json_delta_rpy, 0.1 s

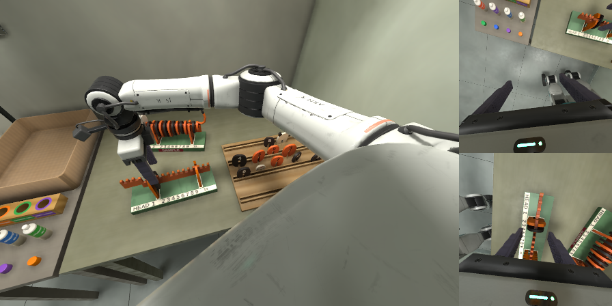R 523 -48 144, 1 0 -100, 94 -34 1, 68. L 360 280 343, 0 0 -100, 0 -100 0, 128. Base. Head -38 49. Camera 131 -48 588, 51 -40 -76, -61 -79 0

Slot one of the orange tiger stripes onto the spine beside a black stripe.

{"right": {"position": {"x": -6.2, "y": -16.7, "z": 6.1}, "rotation": {"roll": 0.4, "pitch": 0.1, "yaw": 1.3}}}
